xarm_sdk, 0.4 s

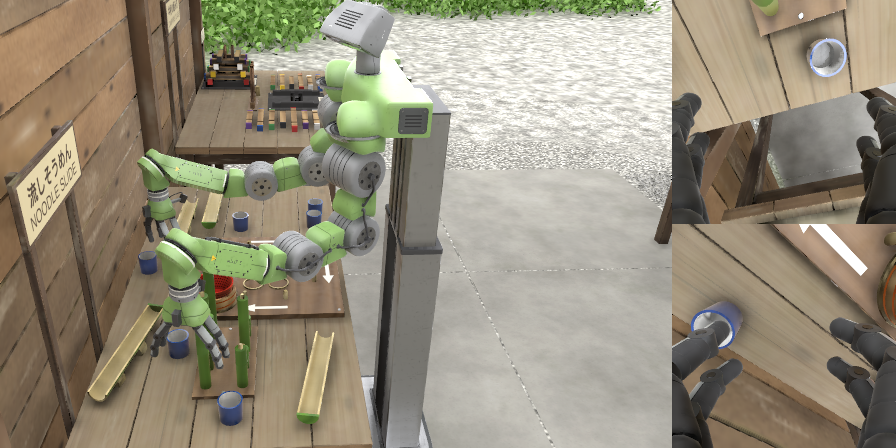R 609 -148 140, -1 0 -100, -64 77 1, 79, tips 19 -51 147, 18 44 146, -18 46 147, -18 -46 147. L 454 458 208, 0 0 -100, -95 30 0, 126, tips 18 74 147, 18 -74 147, -18 -74 147, -18 74 147. Base. Camera 253 1528 1086, -9 -88 -47, -100 8 3
right.set_servo_cartesian([609.4, -148.0, 140.4, 179.5, -0.6, -140.3])
right.set_gripper_position(534)
right.move_thumb(18.6, -50.8, 146.8)
right.move_index(18.4, 44.5, 146.4)
right.move_middle(-18.4, 45.7, 146.5)
right.move_ring(-18.4, -45.5, 146.7)
left.set_servo_cartesian([453.6, 458.3, 208.3, -179.9, 0.1, -107.7])
left.set_gripper_position(850)
left.move_thumb(18.4, 74.0, 146.6)
left.move_index(18.4, -74.1, 146.5)
left.move_middle(-18.4, -74.1, 146.5)
left.move_ring(-18.4, 74.1, 146.5)
base.move(0.0, 0.0, 0.0)

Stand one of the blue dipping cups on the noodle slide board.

right.set_servo_cartesian([671.9, -203.0, 128.8, 180.1, -0.2, -140.4])
right.set_gripper_position(513)
right.move_thumb(18.5, -45.9, 146.8)
right.move_index(18.4, 46.0, 146.5)
right.move_middle(-18.4, 46.5, 146.5)
right.move_ring(-18.4, -46.1, 146.7)
left.set_servo_cartesian([453.5, 458.2, 208.3, -179.9, 0.0, -107.7])
base.move(-0.2, -0.2, 0.0)
